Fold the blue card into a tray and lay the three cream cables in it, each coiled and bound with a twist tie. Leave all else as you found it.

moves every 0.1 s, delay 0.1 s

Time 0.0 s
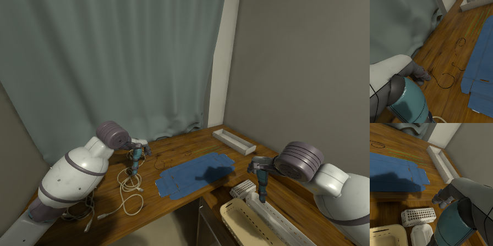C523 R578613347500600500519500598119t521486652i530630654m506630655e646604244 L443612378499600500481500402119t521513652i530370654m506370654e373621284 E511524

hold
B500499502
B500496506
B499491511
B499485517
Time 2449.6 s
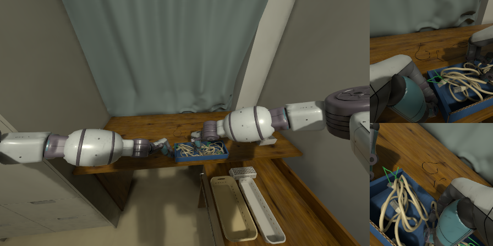C535 R519654395501600496468505595004t522542652i524578654m509554587e613542320 L478655381550587500501500400000t520455653i527439654m509446586e362557302 E500536

Rt500499500i500501500m500501497
R500499500m500501499
R500494500
R501489500m500500502
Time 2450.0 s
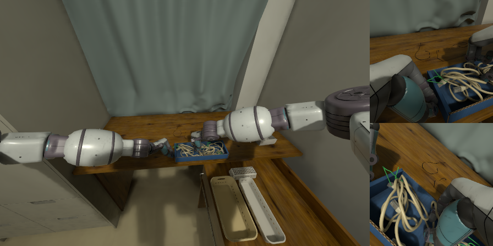C535 R519654394501600496468505595005t522541652i524578654m509555584e613542320 L478655381550587500501500400000t520455653i527439654m509446586e362557302 E500536

R501487500t500499501i500501501m500500503
R501488500t499493501i499504501m499500509
R500487500
R500487500i499503501m500499504
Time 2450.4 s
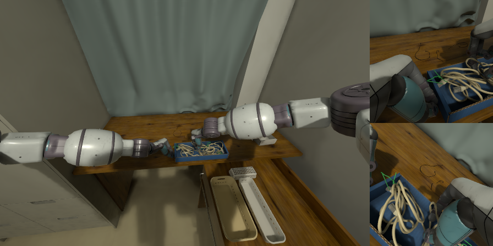C535 R519649395501600496468505595007t522540653i523580655m509554587e614539320 L478655381550587500501500400000t520455653i527439654m509446586e362557302 E500536

R501487500m500500502
R501487500
R501487500i500499499 L500499500
R502487500499501499500e499488499 L500498500
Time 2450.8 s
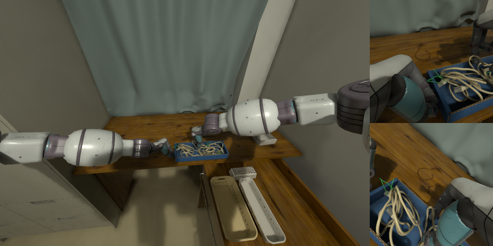C535 R520644394501600496468504595014t521535653i523583656m508554593e616536319 L478655381550587500501500400000t520455653i527439654m509446586e362557302 E500536

R505488500499502499500i500499499e501488498 L499496500
R507488500499503500500e504490496 L499494500
R511490498498505500500 L498492500
R514488499498507500500 L498487502
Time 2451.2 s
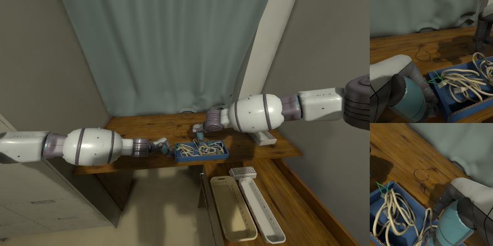C535 R522638394501600494472506596013t521534653i523582655m508554593e617532318 L478653381550587500501500400000t520455653i527439654m509446586e362557302 E500536

R517489499498508500500 L497485502
R520491499498509499500 L496485501
R522491499497511499500 L495481501e497483498
R524491498497512499500 L495479501
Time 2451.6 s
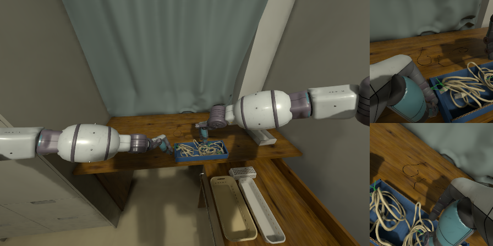C535 R529634394501600491484509598013t521534653i523582655m508554593e620529315 L476647382550587501501500400000t520455653i527439654m509446586e360553301 E500536

R526492497497512499500 L498479502
R527494496497513500500 L500482502
R528496496496513500500e511494490 L504483504
R529498496496513500500 L506485505
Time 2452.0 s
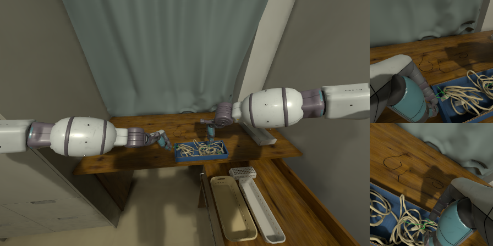C535 R539631392499599487500513599013t521534653i523582655m508554593e626527311 L475640383550586501501500400000t520455653i527439654m509446586e359546300 E500536

R529500495496513500500 L510487506
R529503493496514500500 L513491506
R529505493497514500500 L517493507e513494513
R530505493497513500500 L520494508
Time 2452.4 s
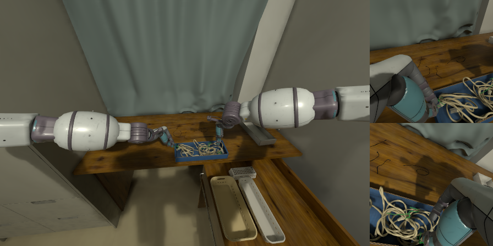C535 R552631390495598482521519596013t521534653i523582655m508554593e631527306 L480634385550586500501500400000t520455653i527439654m509446586e361543303 E500536

R528507492497512500500 L523496508
R527507492497512500500e511502490 L524497508
R523507493497510500500e508500492 L525499508
R520506494497509500500e507500493 L526500507
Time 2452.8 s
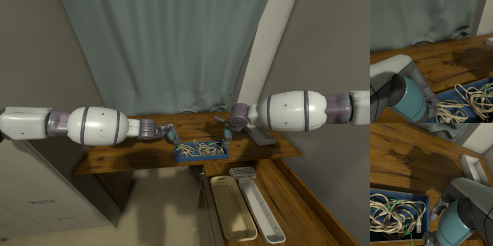C535 R564634386490597479538523590013t521534653i523582655m508554593e636528301 L489632388550587500501500400000t520455653i527439654m509446586e368542309 E500536

R515504495498507500500 L528499506
R512504496499506500500 L529501505e522503517
R509502498499504500500 L530502505e524503517
R506501499499502500500 L531502504e524504516
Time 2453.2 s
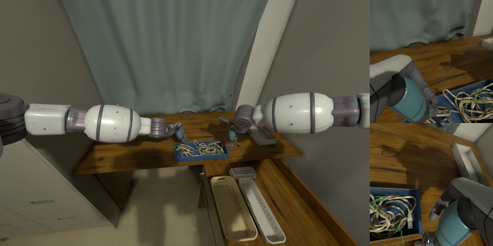C535 R569636384488597478546525585013t521534653i523582655m508554593e639529298 L500632390550587500501500400000t520455653i527439654m509446586e377543316 E500536

R503501499 L532503502e524506515
L531504502e525508515
L532504503e525507514
L532503503e525507513
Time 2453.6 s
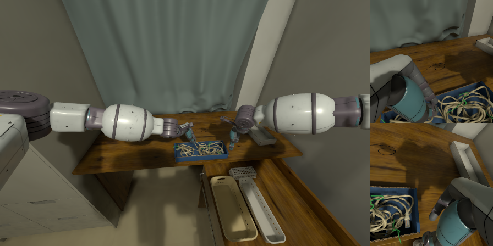C535 R571636383488597477547526584013t521534653i523582655m508554593e640529298 L514634392550587500501500400000t520455653i527439654m509446586e387545322 E500536

L532504503e527507513
L529504502
L518501501
L506500500
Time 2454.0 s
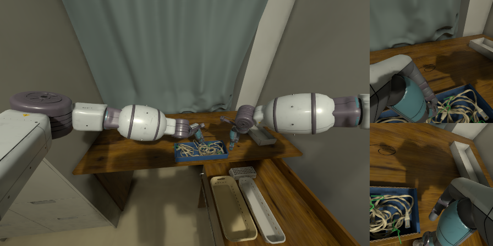C535 R571636383488597477547526584013t521534653i523582655m508554593e639529298 L526635393550587500501500400000t520455653i527439654m509446586e398548328 E500536

R499499500 L500500500
hold
hold
hold
